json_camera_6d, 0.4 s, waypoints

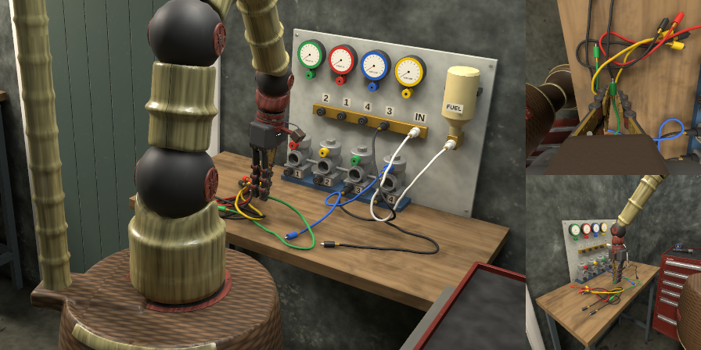R -1 35 1625, -10 90 43, 56 -30 77, 13. Base. Camera 746, 3 -92 -39
{"arm": {"position": [-0.001, 0.035, 1.625], "rotation": [-0.820, -0.315, 0.477, 0.563, -0.305, 0.768], "gripper": 0.013}, "base": [0.000, 0.000, 0.000]}

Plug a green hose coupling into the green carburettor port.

{"arm": {"position": [0.056, 0.023, 1.568], "rotation": [-0.339, -0.421, 0.841, 0.939, -0.102, 0.328], "gripper": 0.000}, "base": [0.000, 0.000, 0.000]}
